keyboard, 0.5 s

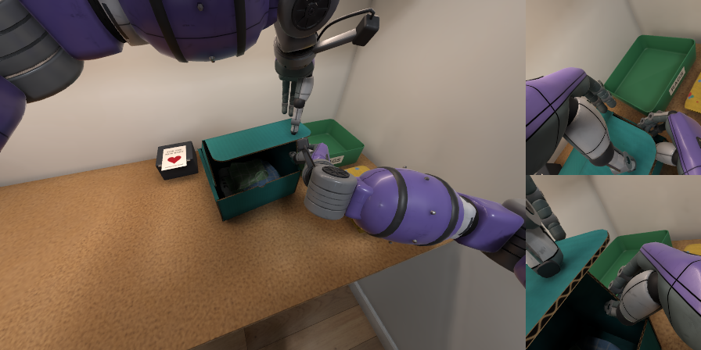R 87 308 382, -51 50 70, 80 0 59, 0, tips 14 42 123, 20 55 125, 4 55 124, -13 51 122. L 73 195 366, -1 100 -7, -18 -7 -98, 73, tips 16 -2 125, 21 -90 126, 4 -90 125, -13 -91 122. Base. Head 0 46. Camera 465, 0 72 70, 100 0 0

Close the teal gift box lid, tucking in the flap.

L> d1 f3 i1 x2 thumb 0 -1 0
